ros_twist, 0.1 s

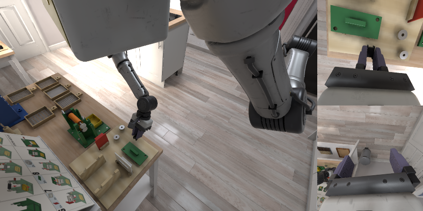R 575 -235 314, 3 7 -100, 52 -85 -5, 94. L 65 21 56, -45 -14 -88, -29 96 0, 18. Base. Camera -111 -393 721, 41 56 -72, 82 -57 3

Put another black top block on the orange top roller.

right_twist: {linear: {x: 0.000, y: 0.000, z: 0.000}, angular: {x: 0.00, y: 0.00, z: 0.00}}
right_gripper: {position: 0.094}
left_twist: {linear: {x: -0.001, y: -0.002, z: 0.204}, angular: {x: 0.00, y: 0.00, z: 0.00}}
left_gripper: {position: 0.000}
cmd_vel: {linear: {x: 0.000, y: 0.000}, angular: {z: 0.00}}
